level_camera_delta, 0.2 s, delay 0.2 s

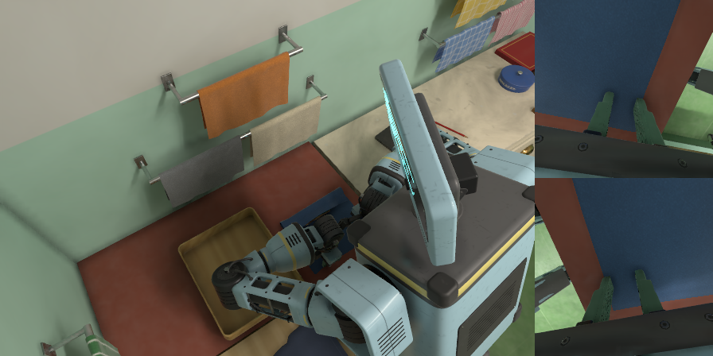R 292 1206 570, 0 100 -1, -54 1 84, 32. L 144 1206 478, 0 100 -1, 55 0 -84, 29. Base. Camera 1220, -3 83 55, 100 3 0

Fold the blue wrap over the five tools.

R498502504500500500488 L498502504500500500491 B500500500
